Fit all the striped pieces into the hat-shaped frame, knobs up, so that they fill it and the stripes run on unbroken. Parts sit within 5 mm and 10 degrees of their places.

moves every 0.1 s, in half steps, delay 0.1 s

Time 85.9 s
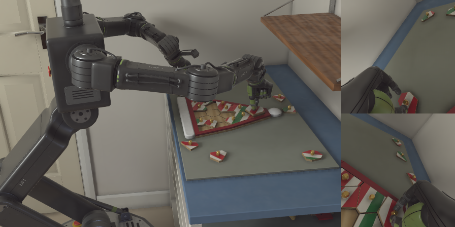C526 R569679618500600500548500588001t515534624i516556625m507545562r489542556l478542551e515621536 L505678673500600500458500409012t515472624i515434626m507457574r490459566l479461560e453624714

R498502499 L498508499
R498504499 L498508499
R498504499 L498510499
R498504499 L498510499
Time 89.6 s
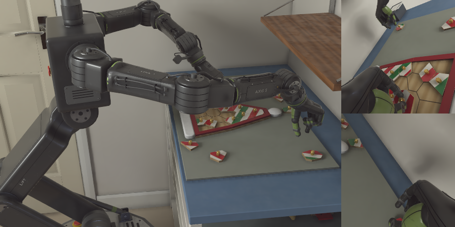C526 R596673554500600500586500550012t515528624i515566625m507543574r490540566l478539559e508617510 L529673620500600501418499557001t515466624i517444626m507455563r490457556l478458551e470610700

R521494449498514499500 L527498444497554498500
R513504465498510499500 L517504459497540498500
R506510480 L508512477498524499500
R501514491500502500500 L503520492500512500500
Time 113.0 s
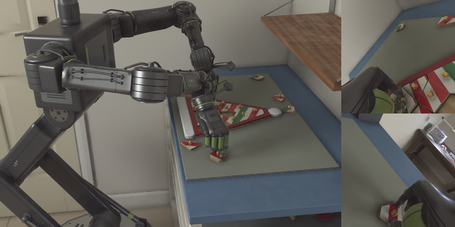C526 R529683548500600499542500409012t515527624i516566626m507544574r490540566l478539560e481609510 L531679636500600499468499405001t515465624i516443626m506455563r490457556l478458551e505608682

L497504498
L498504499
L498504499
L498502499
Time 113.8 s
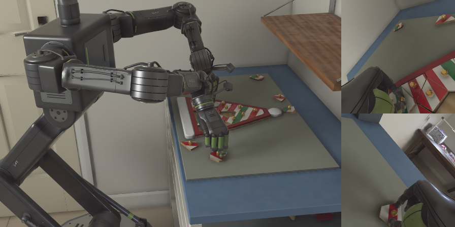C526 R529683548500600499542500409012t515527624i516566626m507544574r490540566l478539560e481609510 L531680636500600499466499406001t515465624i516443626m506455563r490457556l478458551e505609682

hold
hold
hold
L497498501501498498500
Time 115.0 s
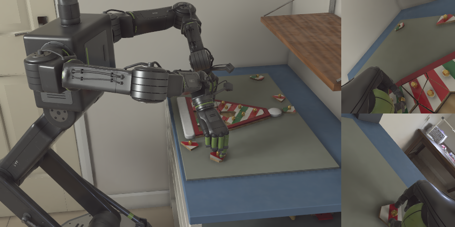C526 R529683548500600499542500409012t515527624i516566626m507544574r490540566l478539560e481609510 L530681636500600500467500406001t515465624i516443626m506455563r490457556l478458551e505609682

L502498494
L503498495
L503498499
hold
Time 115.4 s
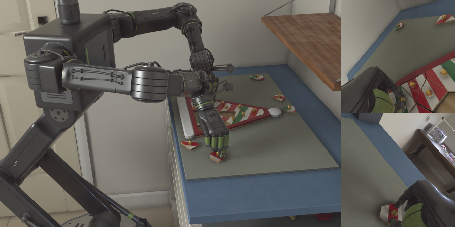C526 R529683548500600499542500409012t515527624i516566626m507544574r490540566l478539560e481609510 L531681635500600500467500406001t515465624i516443626m506455563r490457556l478458551e506609681

L496496502
L494498501
L496500500
L497502498
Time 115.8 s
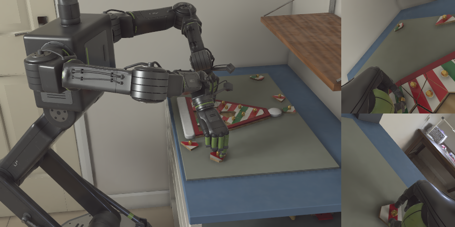C526 R529683548500600499542500409012t515527624i516566626m507544574r490540566l478539560e481609510 L531681636500600499467500406001t515465624i516443626m506455563r490457556l478458551e505609682

L498502499
L498502499
hold
hold
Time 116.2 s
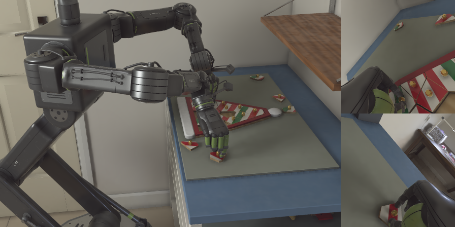C526 R529683548500600499542500409012t515527624i516566626m507544574r490540566l478539560e481609510 L531681636500600499467500406001t515465624i516443626m506455563r490457556l478458551e506610682

Rt500504500i500495500 L497500501t502488496i502512496
Rt499505500i500494500 Lt501495499i501505499
Ri500493500 Lt500501500i500499500
Rt500505500i501493500 L497498498t500503500i500497500
Rt500504500i501493500 L497480498t500504500i499495500
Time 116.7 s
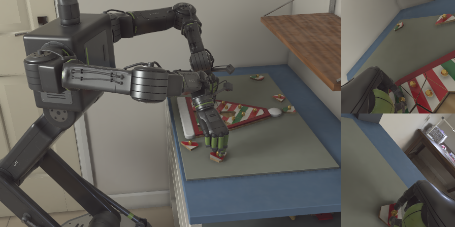C526 R529683548500600499542500409005t515532624i516560626m507544574r490540566l478539560e481609510 L531681636500600500467500406003t516466624i516443626m506455563r490457556l478458551e505610682

Rt500502500 L497458501t500507500i499491500m500501504r500502504l500502503
Rt501505498i501493497r500500499 L505454508500504500500t500504500i499493500l500501503
R498494499t501511496i502488495m500500497r500500497l501500498 L511466516500506500500i500496500m500501508r500502507l501502506
R498470499t502516495i503485494 L524482532500512500500m500500505r500500504l501500504
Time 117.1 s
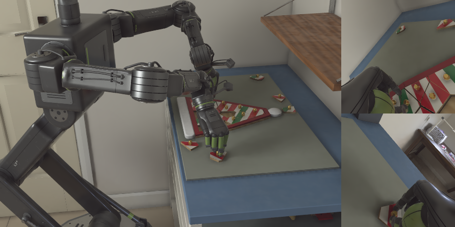C526 R529683548500600499542500409002t515532625i516556627m507544574r490540566l478539560e481609510 L531675636500600500466500406012t515473624i515435626m506456566r490458559l478459553e505607683

R497446501t502515495m500500497r500500497l501500497 L536492547500520500500m500499504r500500504l500500503
R499448509500492500500i502485494m500500497r500500497 L546498561500526500500m500500502l500500502e465490547
R501464520500482500500m500500497l500500498e500478504 L551498569501528498500m500500502r500500502e461490553
R506482539500466500500m500500497r500500497l500500498e505482515 L553496572501528498500m500500502e458496551
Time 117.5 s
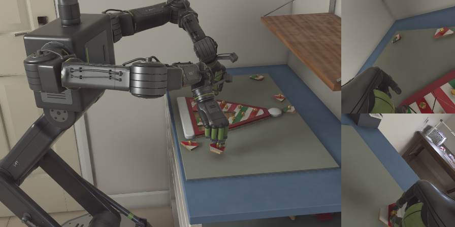C526 R529675549500600499544500410001t515534624i517556626m507544570r490540562l479539556e480605509 L539674646499600499454499411013t516473624i515434626m507456571r490459564l478460557e499605692

R513492558501450498500e508486522 L553496572501528498500r500501501l500500501
R513502575500438500500m500500497r500500497l500501498e508496524 L555500574500528500500m500500502r500501501
R515498584500430500500e508494524 L556496572498530499500l501501501
R515498588500426500500m500500497r499501498l500501498e506494520 L553496572499530497500r500500501
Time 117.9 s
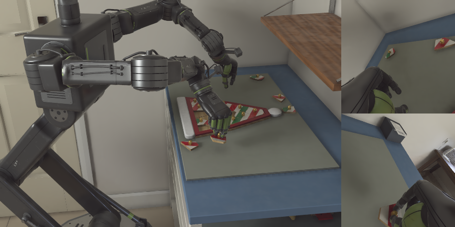C526 R532673560500600499572500430001t515534624i516556626m507544567r491540559l479540554e482602512 L551674662499600500436499423013t516473624i515434626m507456573r490460565l478460559e490604702

R516498589501424498500e506498520 L553496572501528498500
R516498589503424499500 L553498572501528498500
R517496587503424499500m500501498r500501499l500501498 L554496571499530497500
R517498587503426499500 L554496571499530497500
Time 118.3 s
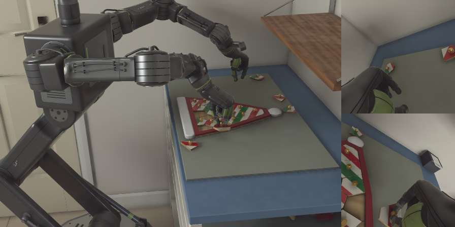C526 R536673580500600499598500479001t515534624i516555626m507544564r490541557l478541552e483601517 L563673677499600500421499438013t516473624i515434626m507456574r490460566l479461559e483605707

R516498589501426498500e509510534 L554496571501528498500
R517496592501424498500r500501499e508520536 L553498572501528498500
R517494587503426499500e506552535 L553496570499528497500
R516496579503434499500e506570539 L547496564499526497500
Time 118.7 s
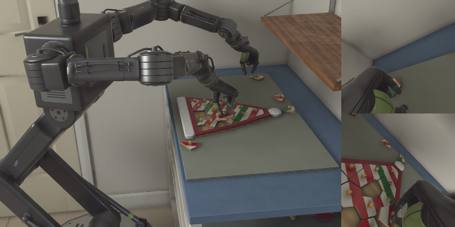C526 R540673599500600498594500534001t515534624i516555626m507545563r490542556l478542551e485604524 L575674693499600500410499457013t516473624i515434626m507456574r490460566l479461559e482606708

R514498566503444499500e503564547 L542496553501522498500
R507506548503458499500e500546540 L528502537501516498500
R503514528501474498500e498530529 L516510520500510500500
R500520512501488498500e499528521 L505514508500506500500
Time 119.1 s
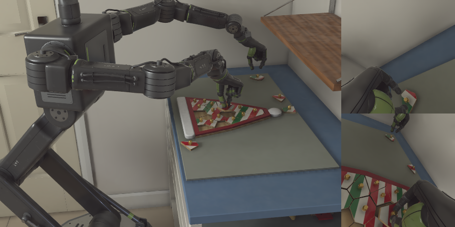C526 R543674614500600500572500569001t515534624i516555626m507545563r490542556l478542551e486616532 L585674705499600500404499472013t516473624i515434626m507456574r490460566l479461559e486608705

R499522502e495534511 L500514500
R497514498e496528507 L497508498501500498500
R497504498 L497500498
R497498498
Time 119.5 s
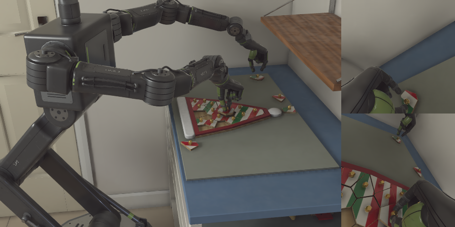C526 R543678616501600500568500573001t515534624i516555626m507545563r490542556l478542551e485622534 L586677706499600500403499475013t516473624i515434626m507456574r490460566l479461559e488609704

hold
hold
hold
R501498498 L498498499
R506500499 L500502500
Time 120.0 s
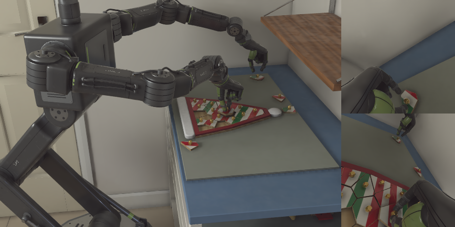C526 R543678616501600500568500573001t515534624i516555626m507545563r490542556l478542551e485623534 L586677706500600500403500474013t516473624i515434626m507456574r490460566l479461559e488609704

R504500500 L501506498
R502502501 L498506499
R498504499 L497506498
R497504498 L497506498
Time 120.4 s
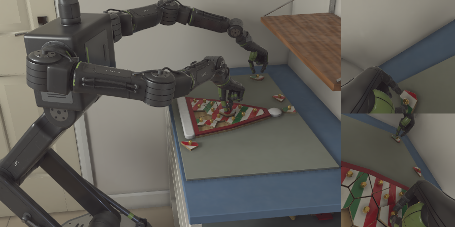C526 R545679616501600500568500573001t515534624i516555626m507545563r490542556l478542551e485623535 L586679707500600500403500474013t516473624i515434626m507456574r490460566l479461559e489610703

R497504498 L498506496
R498504499 L497506498
R498504499 L497506498
R498504499 L497506498
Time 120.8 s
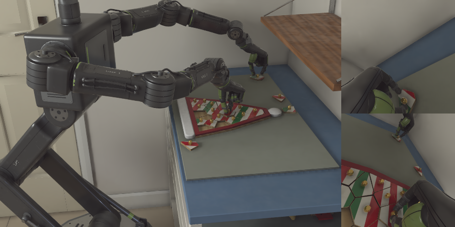C526 R545680616501600500568500573001t515534624i516555626m507545563r490542556l478542551e485624536 L586681707499600500403499474013t516473624i515434626m507456574r490460566l479461559e489610703

R497502498 L497506498
R497500498 L497506498
R497500498 L497504498
hold
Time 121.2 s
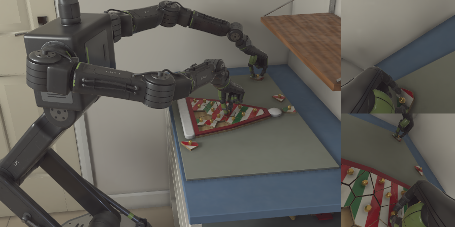C526 R545681616501600500568500573001t515534624i516555626m507545563r490542556l478542551e484624536 L586684706500600500403500474013t516473624i515434626m507456574r490460566l479461559e489611702

Li499501500
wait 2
Li500500499
R498498499t502509498i502491497 Lt500495500i501507500
R498500499t500501500i500499500 L498496499i501506500
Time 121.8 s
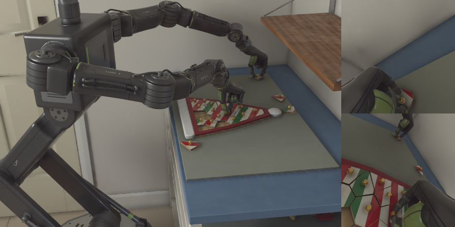C526 R545682616501600500568500573001t515534624i516555626m507545563r490542556l478542551e484625536 L586684706500600500403500474012t516473624i515434626m507456574r490460566l479461559e489611702

Rt500498500i500502500 L497494498
Rt500497500i499504500 Lt500496500i501506500
R497492498t500493499i499510499m500500502r500499502l500499501 Lt499496500i500505500
R497470498t500493500i498511500r500497503 Lt499496500i500506500
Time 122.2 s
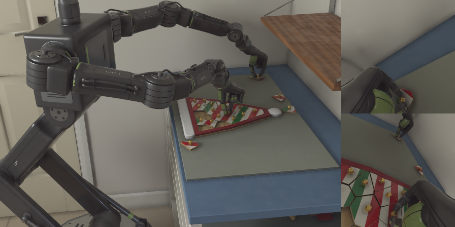C526 R545682616501600500568499573004t515531624i516557626m507545562r490542556l478542551e484625536 L586683707500600500403500474005t516468624i516440626m507456574r490460566l479461559e489611702

R498454496t500498500i499508500m500499507r500499506l500499504 Lt500497499i501505498
R497456491i500502500m500499504r500499504l501499503 Lt501491497i502510496m500501498r500500498l500500498
R492470483i500499500m499499507r500500503l501499506 Lt502486495i503514494m500500497r500500497
R488484471500502500500m499500505r500500502 Lt502485495m500500497r500500497l501500497
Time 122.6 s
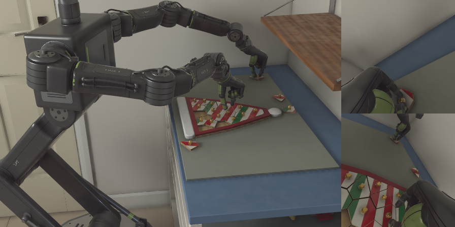C526 R545675615501600500568499573014t515527624i515567626m507544568r490540561l478540554e485621534 L586683707500600500403500474002t515467625i516444626m507456574r490460566l479461559e489611702

R486492460500504500500t500501500m500500505r500500502l500499504e499490464 L497486498i502514494m500500497r500500497
R484496451500504500500r500500502l500500502 L497458498m500500497r500500497l501499497
R481496448500504500500r500500502 L494440494m500500497r500500497
R481496445500504500500r500500502 L488450482500498500500i502514495m500500497r500500497l500500498
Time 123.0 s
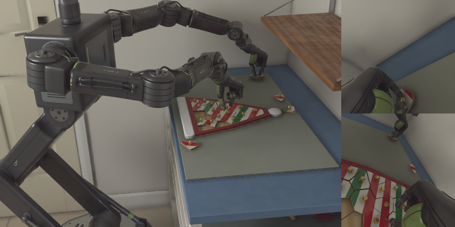C526 R542673607501600500570500571012t515528624i515566626m507543573r490540564l478539559e484619525 L586680707500600500403500474001t515466624i517444625m507456570r490460562l479461556e489610703

R483496446500504500500 L475470465500496500500m500500497r500500497l500500498e482482512
R483498446499504502500 L458486440500492500500e476484518
R483498446499504502500 L444494417500490500500m500500497r500499498l500499498e473490520
R480498446500506500500 L432498399499488502500e478496516
